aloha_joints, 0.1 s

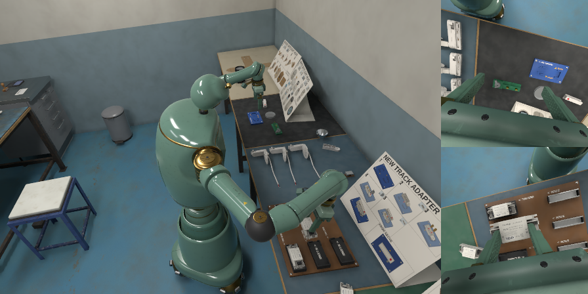R joints 99 70 -85 99 -134 138 159, 430 -414 174, -28 -1 -96, 1 100 -1, 51. L joints 56 74 -25 110 148 -149 89, 422 439 214, 0 -1 -100, 0 100 -1, 110. Torso joints 261. Base. Camera 117 -1010 1055, 3 79 -62, 99 -11 -10
[0.969, 1.299, -0.430, 1.918, 2.578, -2.605, 1.560, 1.00, 1.735, 1.221, -1.491, 1.720, -2.345, 2.402, 2.767, 0.46, 0.261, 0.000, 0.000, 0.000]

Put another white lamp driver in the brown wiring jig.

[0.973, 1.297, -0.434, 1.916, 2.579, -2.607, 1.562, 1.00, 1.699, 1.206, -1.490, 1.667, -2.342, 2.355, 2.756, 0.20, 0.261, 0.000, 0.000, 0.000]
